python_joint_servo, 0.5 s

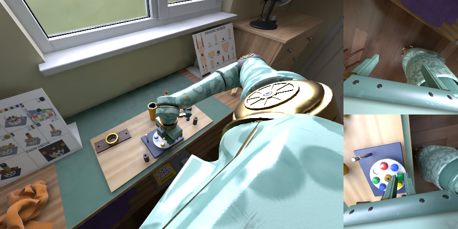R joints 55 71 -78 130 -148 91 136, 328 -297 794, 0 0 -100, -98 20 0, 19. L joints -19 5 8 123 47 -116 35, 243 297 673, 0 0 -100, 0 -100 0, 110. Torso joints 293. Base. Head -52 49. Camera 131 -62 1325, 40 -52 -76, -79 -61 0
right.servo_j([0.954, 1.238, -1.368, 2.267, -2.580, 1.581, 2.378])
right.gripper.move(0.019)
left.servo_j([-0.336, 0.096, 0.133, 2.139, 0.827, -2.033, 0.619])
left.gripper.move(0.110)
torso.move(0.293)
base.move(0.000, 0.000, 0.000)
head.move(-0.916, 0.862)

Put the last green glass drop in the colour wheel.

right.servo_j([0.936, 1.225, -1.375, 2.248, -2.594, 1.562, 2.386])
right.gripper.move(0.013)
